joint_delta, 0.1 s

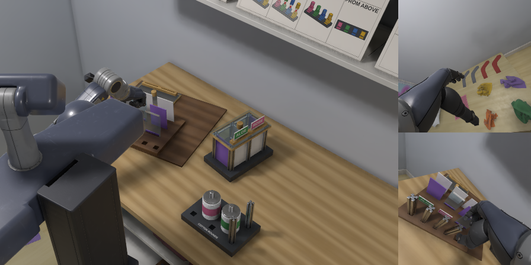R joints 12 54 70 107 -47 -80 -16, 261 -607 148, 0 0 -100, 6 -100 0, 23, tips 15 21 124, 15 73 126, 6 44 74, -10 40 66, -22 39 59. L joints -58 79 38 77 -59 -98 0, 544 -43 337, 0 0 -100, -100 0 0, 96, tips 15 12 123, 21 -106 124, 4 -106 125, -13 -107 122, -28 -104 102. Torso joints 577. Base. Camera -668 465 1292, 39 -64 -66, -85 -53 1

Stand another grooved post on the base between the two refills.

R491480516497517515508492t500504500i500494499m500500500r500500499l500500500 B500500500
